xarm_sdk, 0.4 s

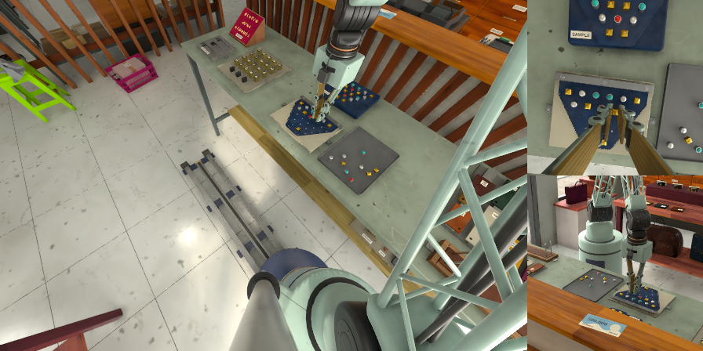R 626 339 921, 0 -1 -100, -34 -94 1, 13. Camera 34 243 1457, 38 24 -89, 52 -85 0
arm.set_servo_cartesian([626.0, 339.2, 921.0, 179.4, -0.1, -20.2])
arm.set_gripper_position(62)

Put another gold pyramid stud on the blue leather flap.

arm.set_servo_cartesian([626.5, 338.2, 915.0, 179.9, -0.1, -19.8])
arm.set_gripper_position(0)
